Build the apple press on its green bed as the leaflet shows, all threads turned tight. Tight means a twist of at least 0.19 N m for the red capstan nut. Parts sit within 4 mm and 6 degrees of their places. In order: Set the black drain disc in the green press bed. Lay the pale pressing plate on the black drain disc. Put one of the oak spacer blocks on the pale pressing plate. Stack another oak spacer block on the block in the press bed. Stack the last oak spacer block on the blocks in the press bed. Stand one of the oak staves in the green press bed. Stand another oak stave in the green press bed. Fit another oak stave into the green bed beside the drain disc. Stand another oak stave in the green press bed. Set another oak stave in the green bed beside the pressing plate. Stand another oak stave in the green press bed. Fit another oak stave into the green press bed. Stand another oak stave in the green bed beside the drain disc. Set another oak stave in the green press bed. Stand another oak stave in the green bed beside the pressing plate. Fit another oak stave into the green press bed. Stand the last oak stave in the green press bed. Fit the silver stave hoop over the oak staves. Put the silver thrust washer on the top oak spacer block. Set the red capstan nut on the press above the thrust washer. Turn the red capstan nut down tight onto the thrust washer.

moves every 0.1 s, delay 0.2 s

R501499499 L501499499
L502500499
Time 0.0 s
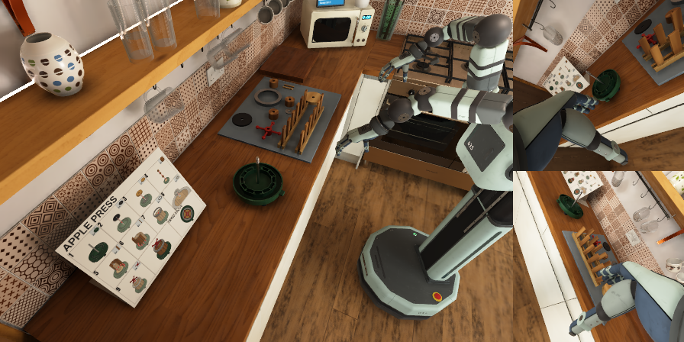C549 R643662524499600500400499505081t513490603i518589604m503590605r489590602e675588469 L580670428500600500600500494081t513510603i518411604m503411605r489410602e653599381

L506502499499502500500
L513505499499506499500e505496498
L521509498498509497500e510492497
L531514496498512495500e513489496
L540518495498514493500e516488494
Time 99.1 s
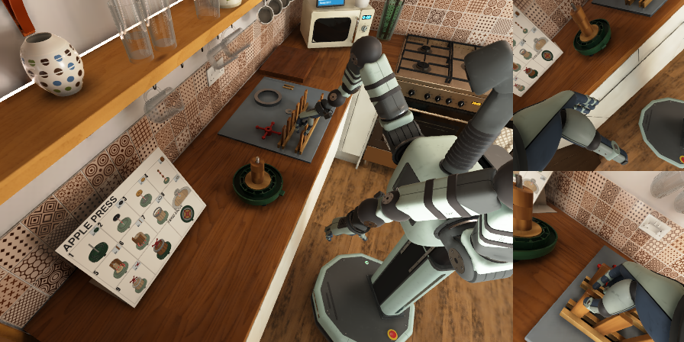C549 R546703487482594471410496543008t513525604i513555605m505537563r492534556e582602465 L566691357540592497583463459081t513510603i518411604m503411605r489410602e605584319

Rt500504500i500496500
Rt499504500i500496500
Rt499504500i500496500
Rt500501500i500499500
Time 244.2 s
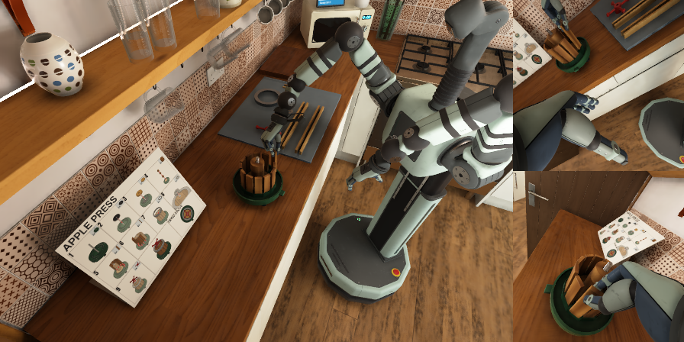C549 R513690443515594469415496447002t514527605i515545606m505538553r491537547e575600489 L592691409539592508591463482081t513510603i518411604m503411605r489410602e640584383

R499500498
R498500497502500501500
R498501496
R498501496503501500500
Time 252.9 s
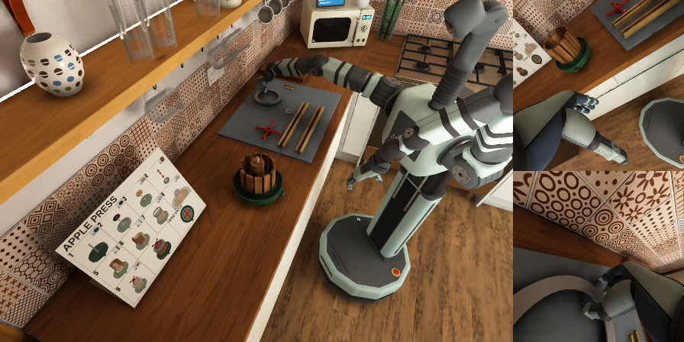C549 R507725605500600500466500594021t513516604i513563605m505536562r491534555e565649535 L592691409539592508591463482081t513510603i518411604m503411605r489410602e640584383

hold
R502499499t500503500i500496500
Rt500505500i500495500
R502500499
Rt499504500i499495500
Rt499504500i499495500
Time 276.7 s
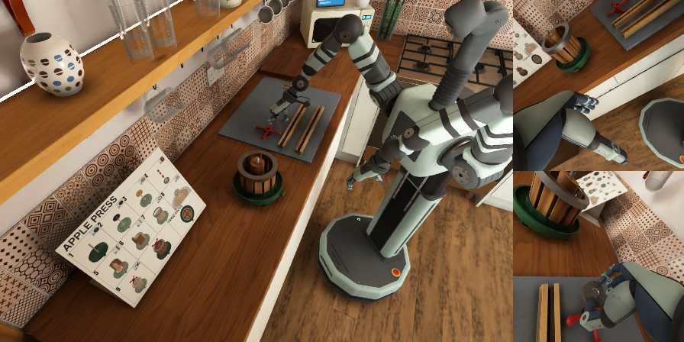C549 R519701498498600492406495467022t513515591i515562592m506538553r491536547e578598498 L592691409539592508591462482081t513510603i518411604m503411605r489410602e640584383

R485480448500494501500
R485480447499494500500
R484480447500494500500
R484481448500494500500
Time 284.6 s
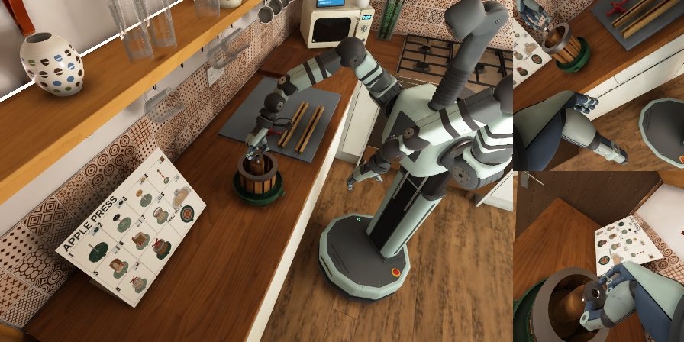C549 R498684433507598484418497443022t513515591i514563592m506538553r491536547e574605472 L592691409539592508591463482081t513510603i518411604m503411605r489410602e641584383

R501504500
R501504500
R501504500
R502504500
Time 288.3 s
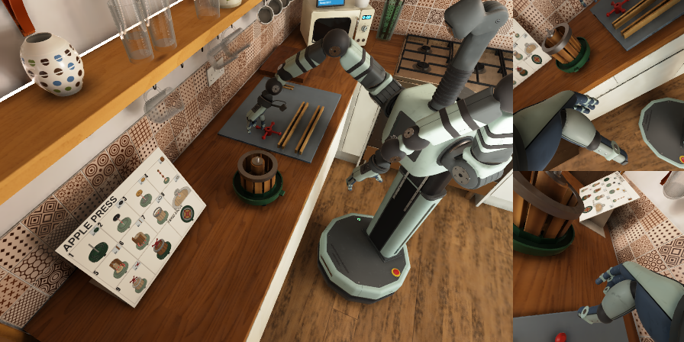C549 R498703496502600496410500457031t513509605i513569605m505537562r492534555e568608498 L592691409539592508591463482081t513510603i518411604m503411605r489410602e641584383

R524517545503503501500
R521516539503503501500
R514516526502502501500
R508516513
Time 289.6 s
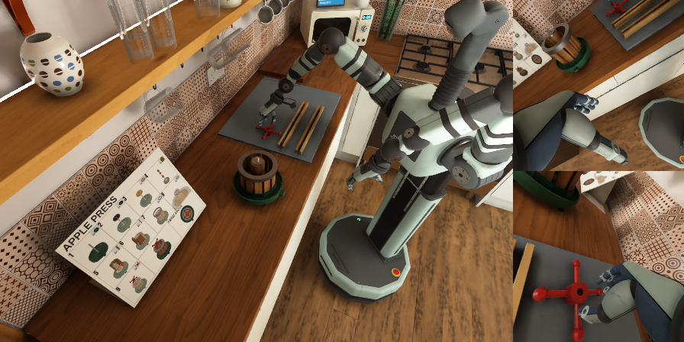C549 R509715519500600500407500462031t513509604i513570605m505537563r492534556e567613510 L592691409539592508591463482081t513510603i518411604m503411605r489410602e641584383

R502499498
hold
hold
hold
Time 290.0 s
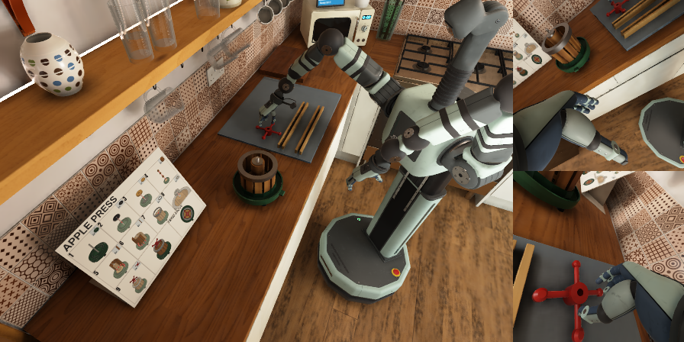C549 R509715518500600500407500462031t513509604i513570605m505537563r492534556e566613509 L592691409539592508591462482081t513510603i518411604m503411605r489410602e641584383

R502504498500502500500
R503509496
R504512495500502500500
R504511496500502500500
R503511498500502500500
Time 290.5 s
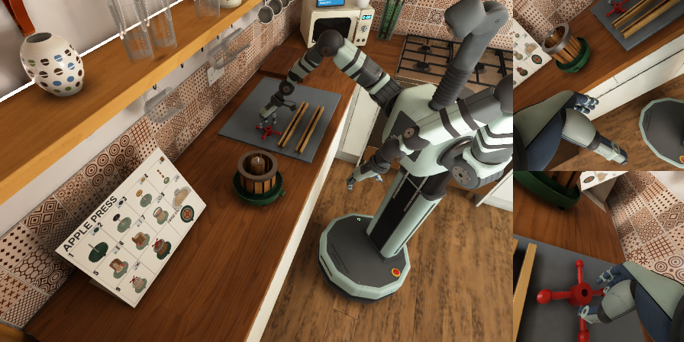C549 R510719517500600500407500464031t513509604i513570605m505537563r492534556e565615508 L592691409539592508591463482081t513510603i518411604m503411605r489410602e641584383

R502510499
hold
hold
hold
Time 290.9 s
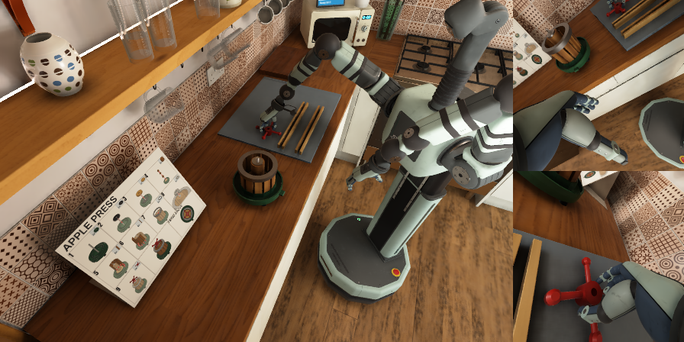C549 R510723517500600500406500466031t513509604i513570605m505537563r492534556e563617508 L592691409539592508591462482081t513510603i518411604m503411605r489410602e641584383

R502499499
Rt500502500i500498500
R501500499t500505500i500495500
Rt500505500i500495500
R501500500t500505500i500495500
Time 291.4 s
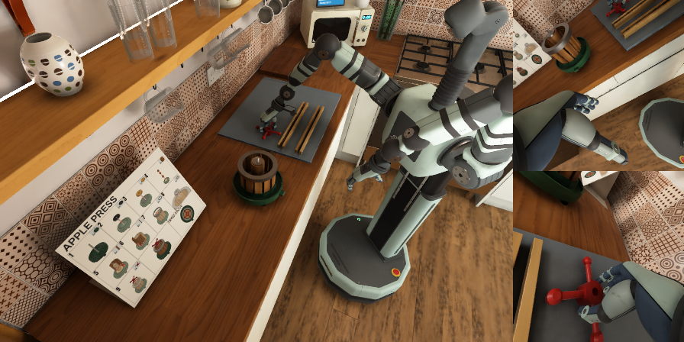C549 R510723516500600500406500466029t513511604i513568605m505537563r492534556e563617508 L592691409539592508591463482081t513510603i518411604m503411605r489410602e641584383

Rt500504500i500495500
Rt500504500i500495500
Rt500504500i500495500
Rt500499500i500495500
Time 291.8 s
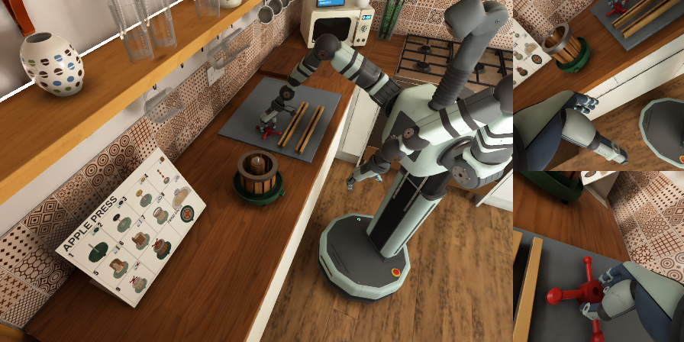C549 R510723517500600500406500466021t513516605i513562605m505537563r492534556e563618509 L592691409539592508591463482081t513510603i518411604m503411605r489410602e641584383

Rt500502500i500498500
Rt500507499i500494499m500500498r500500498
Rt501510498i501494498m500500497
Rt501511498i501492498r500500497
Ri501491498m500500497
R501496499m500500497r500500498
R502482499500497500500i501490498r500500498
R502466498500494500500t500510498m500500497r500500498
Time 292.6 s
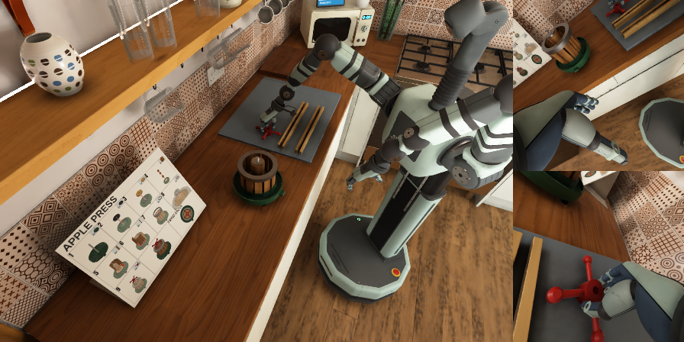C549 R510723517500600500406500466017t513518604i513559605m505537559r492534553e563618508 L592691409539592508591462482081t513510603i518411604m503411605r489410602e641584383

R500456489500491501500r500500498
R499454478501488500500t500511498i501489498m500500497r500500498
R496461464501487500500t501513497i502488497r500501498
R493470453500487500500t501514497i502486497m500500498r500501498
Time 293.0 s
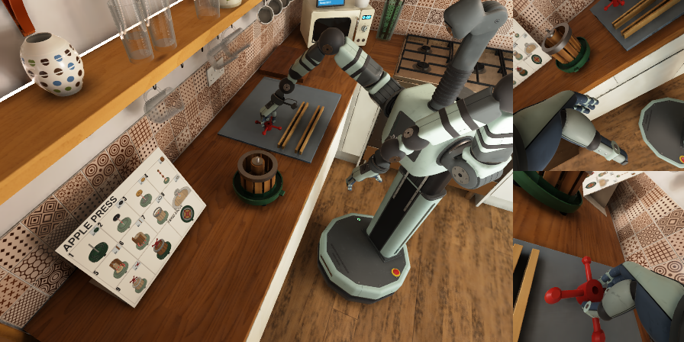C549 R510710514499600500410500457017t513518604i512559605m505537556r492534550e569608505 L592691409539592508591462482081t513510603i518411604m503411605r489410602e641584383

R492476446500487500500t501515497m500501498
R492477445500487500500r500501499
R493476446500488500500i502486496r500501499
R493476446500488500500
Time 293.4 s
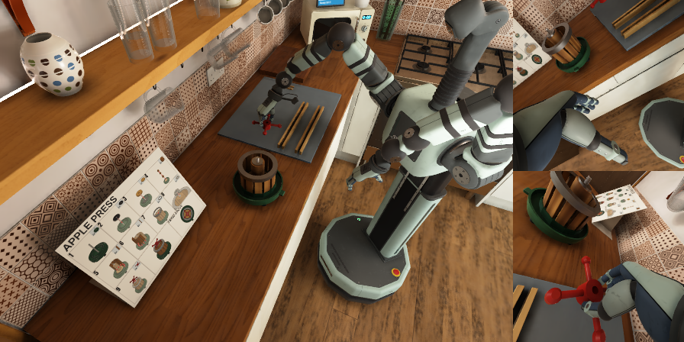C549 R506698495500600501420500440017t513519604i513559605m505537553r492535548e572603494 L592691409539592508591462482081t513510603i518411604m503411605r489410602e641584383

R493476446500488500500
R493477446499488500500
R493477446499488500500
R493477446500487500500
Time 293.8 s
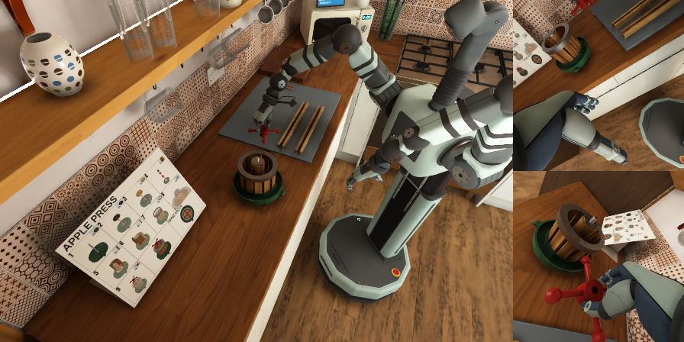C549 R503688472500600501431501427017t512518605i513559605m505538552r492536547e574602486 L592691409539592508591463482081t513510603i518411604m503411605r489410602e641584383

R493477447500487500500
R493477447500488500500
R493479449500488500500
R495483455500489501500
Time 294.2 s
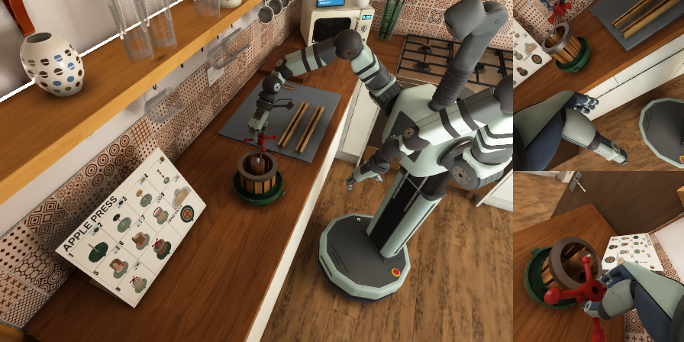C549 R499679450500600501446501416017t512518605i513559605m505538552r492536547e572604480 L592691409539592508591463482081t513510603i518411604m503411605r489410602e641584383

R497495470500493501500
R499506484500497500500
R500508494
hold
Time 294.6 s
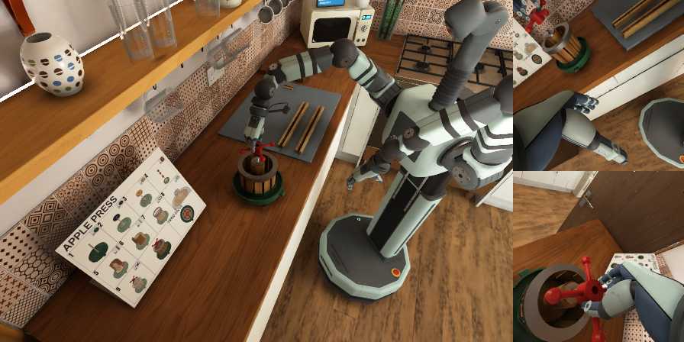C549 R496675434500600501457501410017t512518605i513559605m505538552r492536547e568610476 L592691409539592508591463482081t513510603i518411604m503411605r489410602e641584383

hold
hold
hold
hold
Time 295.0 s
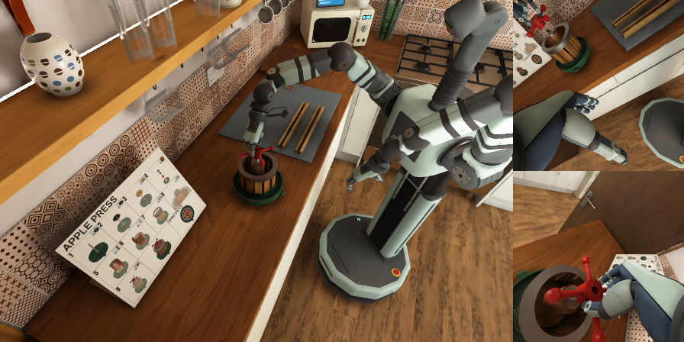C549 R496677433500600501457501410017t512518605i513559605m505538552r492536547e568610476 L592691409539592508591463482081t513510603i518411604m503411605r489410602e641584383

hold
R502499501
hold
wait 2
R502500501499499500500
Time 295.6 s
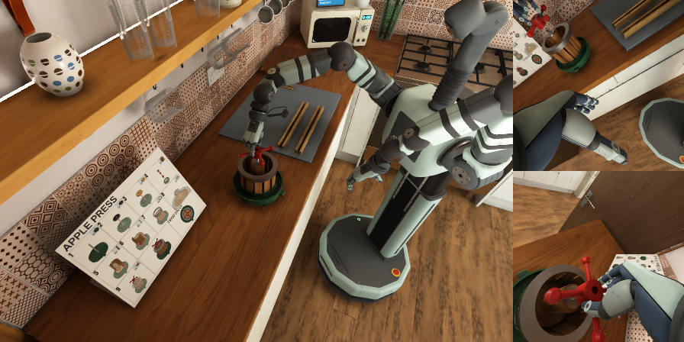C549 R496677433500600501457501410017t512518605i513559605m505538552r492536547e568610476 L592691409539592508591463482081t513510603i518411604m503411605r489410602e641584383

R503502501498499499500
R503503502497500499500
R503504501497501499500
R503504501
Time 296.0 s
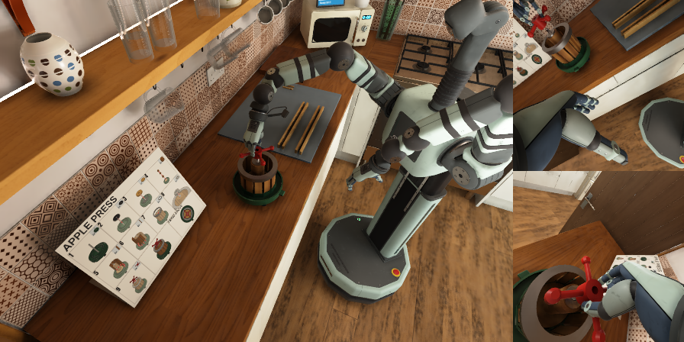C549 R496678433501600499458499409017t512518605i513559605m505538552r492536547e567611477 L592691409539592508591463482081t513510603i518411604m503411605r489410602e641584383

R503504500499500500500
R502504500
R501504500
R501504500
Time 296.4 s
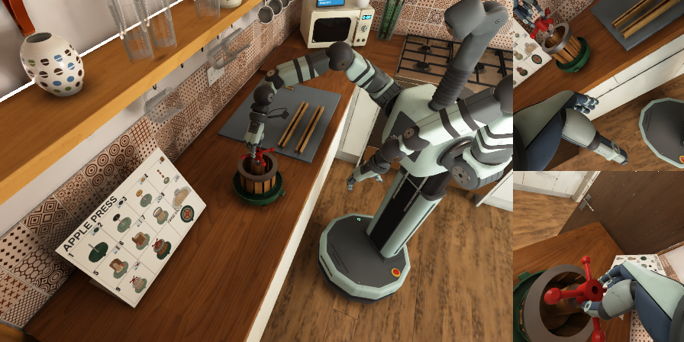C549 R497680434501600496457497410017t512518605i513559605m505538552r492536547e567611477 L592691409539592508591463482081t513510603i518411604m503411605r489410602e641584383

R502504500
R502503500500503500500t502515496i502486496
R502501500500510500500
R502499500500498500500
